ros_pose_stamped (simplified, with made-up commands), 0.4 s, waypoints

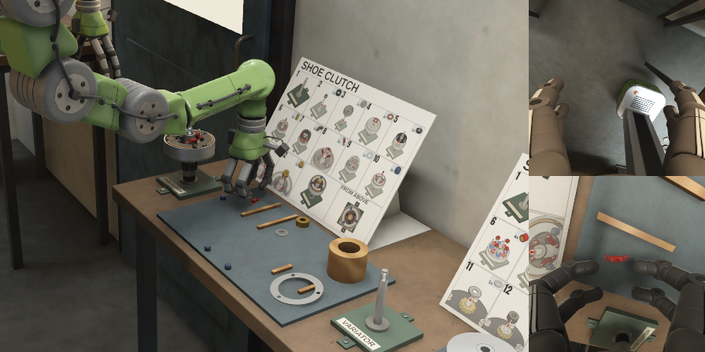R 567 -90 27, 0 0 -100, -91 -41 0, 36, tips 19 -27 131, 18 26 130, -18 26 130, -18 -26 130. L 442 438 168, 0 0 -100, 34 -94 0, 126, tips 18 74 147, 18 -74 147, -18 -74 147, -18 74 147. Base. Camera -272 -1279 762, 54 73 -43, 82 -57 5
right_pose: {position: {x: 0.5672, y: -0.0901, z: 0.0269}, orientation: {x: 0.840, y: -0.543, z: -0.001, w: 0.001}}
right_gripper: {position: 0.0364}
right_thumb: {thumb_x: 0.0189, thumb_y: -0.0265, thumb_z: 0.1307}
right_index: {index_x: 0.0184, index_y: 0.0259, index_z: 0.1305}
right_middle: {middle_x: -0.0184, middle_y: 0.0256, middle_z: 0.1304}
right_ring: {ring_x: -0.0184, ring_y: -0.0256, ring_z: 0.1303}
left_pose: {position: {x: 0.4416, y: 0.4383, z: 0.1680}, orientation: {x: -0.985, y: -0.171, z: 0.001, w: 0.002}}
left_gripper: {position: 0.1261}
left_thumb: {thumb_x: 0.0184, thumb_y: 0.0740, thumb_z: 0.1466}
left_index: {index_x: 0.0184, index_y: -0.0741, index_z: 0.1465}
left_middle: {middle_x: -0.0184, middle_y: -0.0741, middle_z: 0.1465}
left_ring: {ring_x: -0.0184, ring_y: 0.0741, ring_z: 0.1465}
base: {forward: 0.0000, left: 0.0000, turn_left: 0.000}

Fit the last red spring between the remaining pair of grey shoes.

right_pose: {position: {x: 0.5674, y: -0.0903, z: 0.0087}, orientation: {x: 0.832, y: -0.554, z: -0.001, w: 0.001}}
right_index: {index_x: 0.0184, index_y: 0.0260, index_z: 0.1305}
right_middle: {middle_x: -0.0184, middle_y: 0.0257, middle_z: 0.1303}
right_ring: {ring_x: -0.0184, ring_y: -0.0257, ring_z: 0.1302}
left_pose: {position: {x: 0.4417, y: 0.4382, z: 0.1679}, orientation: {x: -0.985, y: -0.171, z: 0.001, w: 0.002}}
